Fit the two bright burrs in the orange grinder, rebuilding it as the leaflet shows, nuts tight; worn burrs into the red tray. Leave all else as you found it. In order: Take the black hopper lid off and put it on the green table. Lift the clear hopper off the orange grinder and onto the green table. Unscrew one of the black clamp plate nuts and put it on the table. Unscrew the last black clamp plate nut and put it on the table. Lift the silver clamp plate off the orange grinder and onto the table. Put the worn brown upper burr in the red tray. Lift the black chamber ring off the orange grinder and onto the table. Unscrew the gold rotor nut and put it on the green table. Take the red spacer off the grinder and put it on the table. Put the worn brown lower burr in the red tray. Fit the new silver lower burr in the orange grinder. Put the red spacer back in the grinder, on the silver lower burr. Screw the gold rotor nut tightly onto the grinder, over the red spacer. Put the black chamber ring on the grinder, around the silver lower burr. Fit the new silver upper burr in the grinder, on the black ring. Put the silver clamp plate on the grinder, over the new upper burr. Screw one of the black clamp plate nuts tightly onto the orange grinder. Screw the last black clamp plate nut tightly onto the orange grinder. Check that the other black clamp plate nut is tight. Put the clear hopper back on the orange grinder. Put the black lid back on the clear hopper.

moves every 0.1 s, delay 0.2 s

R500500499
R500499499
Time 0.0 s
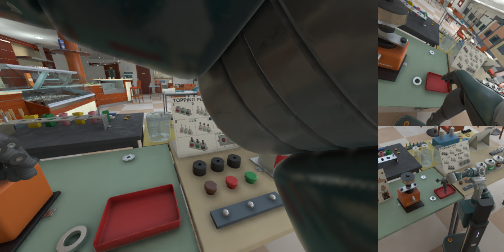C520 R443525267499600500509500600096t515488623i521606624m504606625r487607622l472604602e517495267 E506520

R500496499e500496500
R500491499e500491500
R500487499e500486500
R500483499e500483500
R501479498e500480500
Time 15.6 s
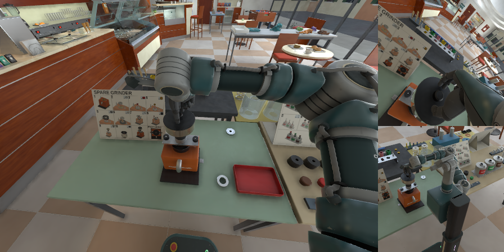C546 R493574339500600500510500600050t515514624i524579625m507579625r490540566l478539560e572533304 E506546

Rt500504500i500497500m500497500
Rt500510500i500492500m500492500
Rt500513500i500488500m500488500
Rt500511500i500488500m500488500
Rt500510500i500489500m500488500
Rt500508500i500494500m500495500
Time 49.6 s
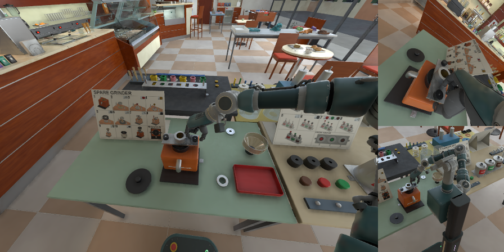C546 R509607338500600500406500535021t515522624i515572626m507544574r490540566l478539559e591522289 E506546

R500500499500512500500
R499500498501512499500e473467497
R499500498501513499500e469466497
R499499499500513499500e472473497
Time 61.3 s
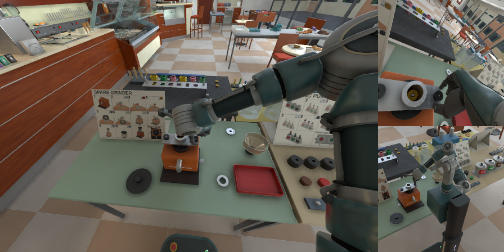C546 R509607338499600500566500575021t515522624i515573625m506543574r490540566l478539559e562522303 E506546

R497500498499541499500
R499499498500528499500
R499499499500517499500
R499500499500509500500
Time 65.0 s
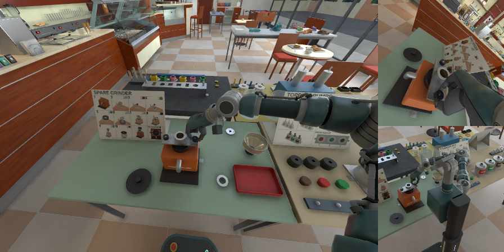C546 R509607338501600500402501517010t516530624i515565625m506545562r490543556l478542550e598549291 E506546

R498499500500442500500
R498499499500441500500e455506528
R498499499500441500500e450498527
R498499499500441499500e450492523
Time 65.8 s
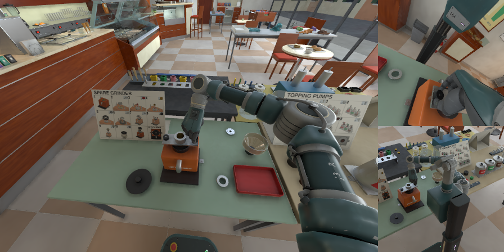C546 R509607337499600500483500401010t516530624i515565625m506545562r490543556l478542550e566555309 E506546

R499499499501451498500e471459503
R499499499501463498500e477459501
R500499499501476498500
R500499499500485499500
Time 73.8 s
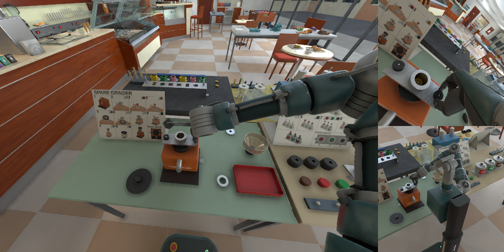C546 R509607338501600500483500599010t516530624i516564624m507545563r490541557l479541552e588525293 E506546

R499501499499463501500e511497490
R500500499499466501500
R499500500500469501500e510514498
R499500500500471501500e516536501
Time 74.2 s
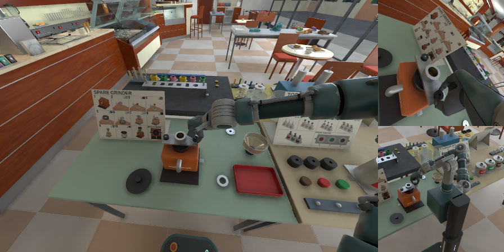C546 R509607337501600500431501573010t516530624i515565625m507545563r490543556l478542551e593523288 E506546

R499500500499469501500e517552504
R498500500499464501500e510561508
R498499500500459501500e502561510
R498499499500454501500e488551516
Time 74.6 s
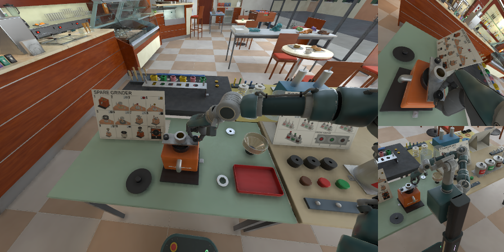C546 R509607338501600500407501537010t516530624i515564625m507545563r490543555l478542550e598541289 E506546

R498499499500447500500
R498500500500443500500
R498500500499441500500e455510529
R498500499499441500500t500515495e451501528
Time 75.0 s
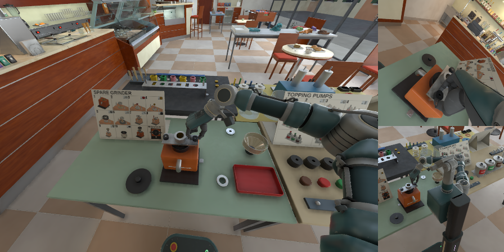C546 R509606338500600501404500471010t516530624i515564625m507545563r490543555l478542550e590556297 E506546

R498499499500441500500e450493525
R499500499500442499500
R499499499500442499500
R498499499500441499500
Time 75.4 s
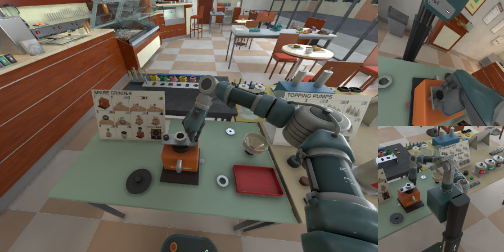C546 R509607337499600500456500410010t515530624i515564625m507545563r490543555l478542550e572556307 E506546

R499499499501441499500
R499499499501448498500e466454505
R499499499501458498500e474454502
R499499500500471498500
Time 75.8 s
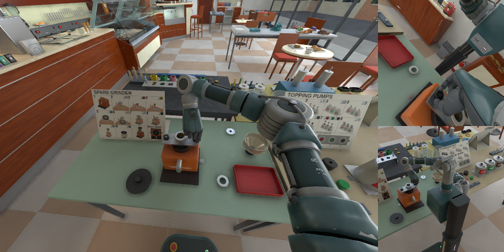C546 R509607337498600500536500407010t515530624i515564625m507545563r490543555l478542550e558549310 E506546

R499500499500481499500
R500500500500490500500
hold
hold
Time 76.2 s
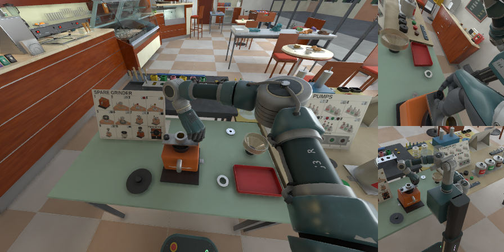C546 R509607337500600500568500426010t514530624i515564625m507545563r490543555l478542550e554543311 E506546

R499499499
hold
R499498499
R499497499
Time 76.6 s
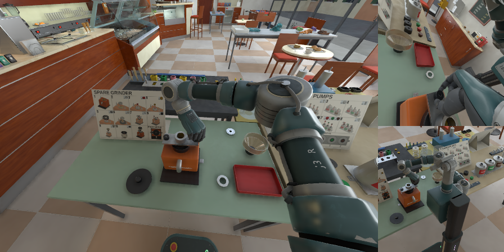C546 R509607337500600500569500427010t514530623i515564625m507545563r490543555l478542550e554543311 E506546

R499495499
R499495499
R499496499
hold
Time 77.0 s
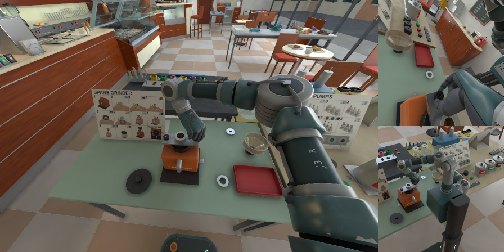C546 R509605337500600500569500427010t514530623i515564625m507545563r490543555l478542550e554542311 E506546

hold
hold
R499490499e498492499
R498481499e496485498
R494473498500504500500e494481497
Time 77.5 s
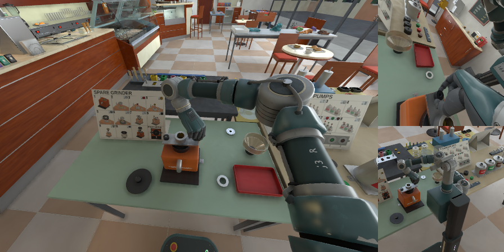C546 R509605337500600500569500427010t514530623i515564625m507545563r490543555l478542550e554541310 E506546

R488475498500511499500e488484498
R478483499500524499500e483492500
R469494499500537500500e482503503
R465501499500545500500e488510503
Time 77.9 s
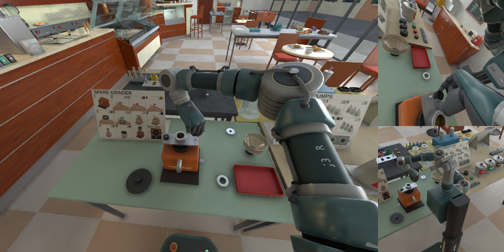C546 R506595337500600500561500421010t514530623i515564625m507545563r490543555l478542550e550534310 E506546

R465503499501548500500e496511503
R467504499501550500500t503516495e505507501
R469504498500550500500e515510500
R471504498500550500500e525520500
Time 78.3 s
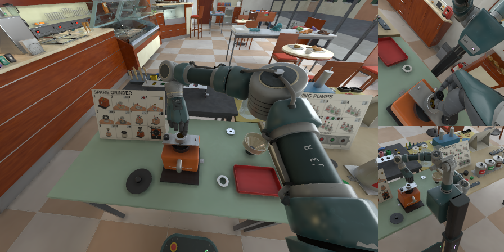C546 R493595337501600500502500400010t514530623i515564625m507545563r490543555l478542550e548537310 E506546

R472504498500550501500e528518500
R473503499501550501500e528506497
R472503499501550501500e525492494
R472504498501550500500e520485493
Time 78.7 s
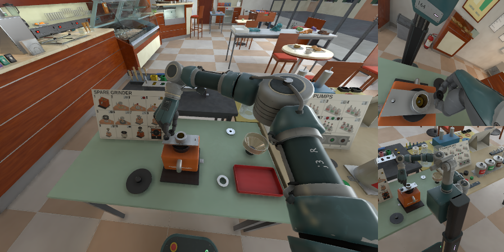C546 R481597337501600499437500422010t515530624i515564625m507545563r490543555l478542550e557541310 E506546

R472506498501551500500e512476492
R472510499501551500500e500465491
R472515499501549501500e481452489
R474523498501544501500
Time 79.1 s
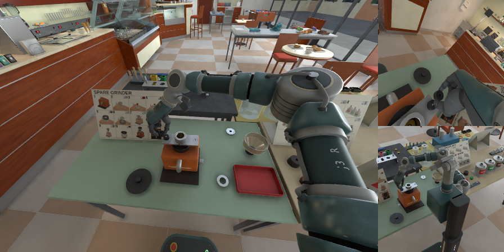C546 R470598338501600499402501482010t515530624i515564625m507545563r490543555l478542550e561531307 E506546

R477529497501539500500
R480532498501535500500
R483531499502531499500
R489523500502522499500
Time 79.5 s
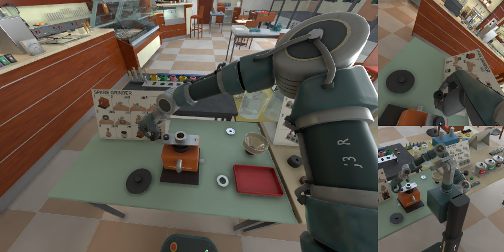C546 R459608337500600498409501541010t515530624i515564625m507545563r490543555l478542550e537510299 E506546

R495511500502511500500
hold
hold
hold
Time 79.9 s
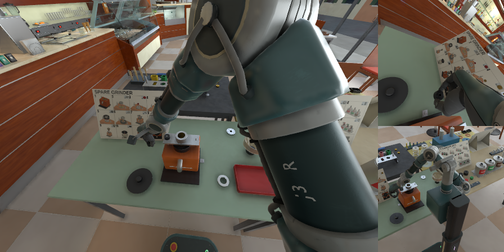C546 R456616338500600500422500563010t515530624i515564625m507545563r490543555l478542550e515504291 E506546

R500500498
hold
R500500499
R501500499
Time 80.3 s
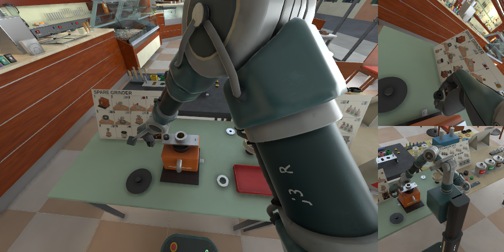C546 R456616338500600500422500563010t515530624i515564625m507545563r490543555l478542550e514504290 E506546

hold
hold
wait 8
R500499499e506504501
Re510506500
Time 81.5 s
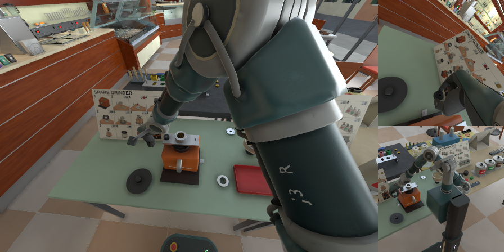C546 R456616338500600500422500563010t515530624i515564625m507545563r490543555l478542550e514504290 E506546

Re513509500
Re515510500
Re517512500
Re518513500
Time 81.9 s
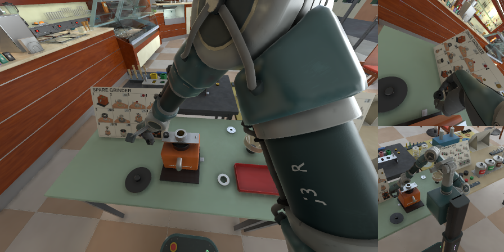C546 R456610338500600500422500563010t515530624i515564625m507545563r490543555l478542550e518501289 E506546

Re517514500
Re516515500
Re515514500
R500500499e512513500
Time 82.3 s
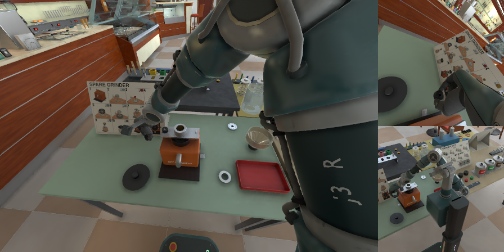C546 R456602338500600500422500563010t515530624i515564625m507545563r490543555l478542550e524498289 E506546

Re509511500
hold
R499500499
hold
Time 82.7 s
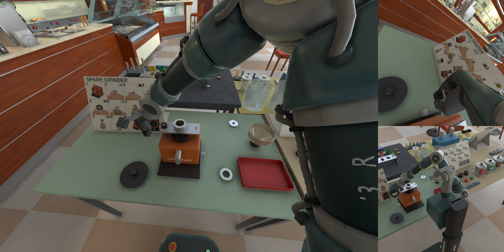C546 R456596338500600500422500563010t515530624i515564625m507545563r490543555l478542550e528496288 E506546

hold
hold
hold
Re507506505
Re513509509
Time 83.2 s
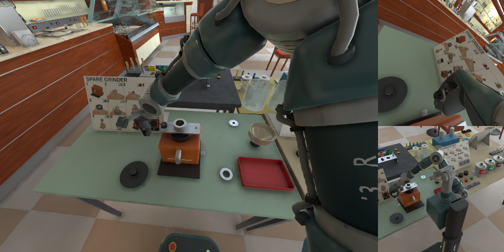C546 R456597338500600500422500563010t515530624i515564625m507545563r490543555l478542550e528496288 E506546

Re518512513
Re520514515
R500500498e523518517
Re526523519
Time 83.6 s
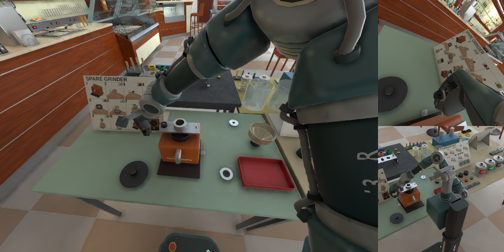C546 R456596338500600500422500563010t515530624i515564625m507545563r490543555l478542550e534500292 E506546

R499500498e527528521
Re527533522
R499499499t501516495e526537521
Re523541520
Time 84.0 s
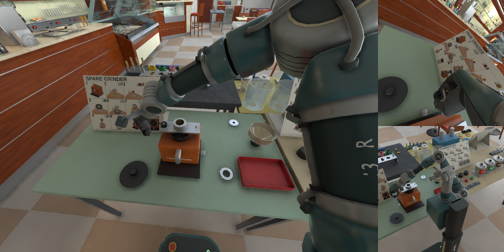C546 R456596338500600500422500563010t515530624i515564625m507545563r490543555l478542550e545510300 E506546

Re521543518
R499500498500499500500e518546516
R498500498e514548514
Re512548511
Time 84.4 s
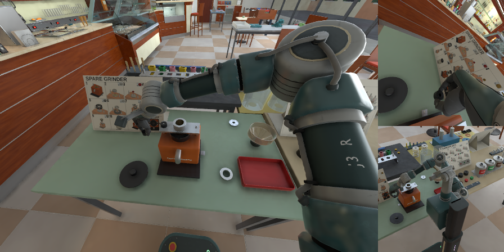C546 R456596338500600500422500563010t514530624i515564625m507545563r490543555l478542550e553527307 E506546

R499499499e507550509
R498500499e505549506
R494507499500505500500e496537504
R489517499500510500500e487522504
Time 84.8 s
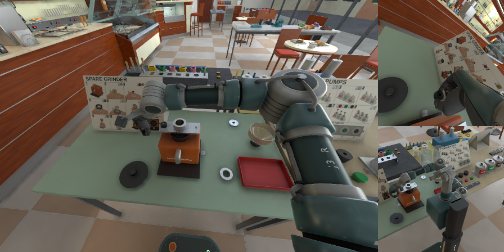C546 R456596338500600500422500563010t514530624i515564625m507545563r490543555l478542550e557546311 E506546

R485522499501515500500
R485523499501518500500
R486525498500519500500
R486523499500520500500e475518501
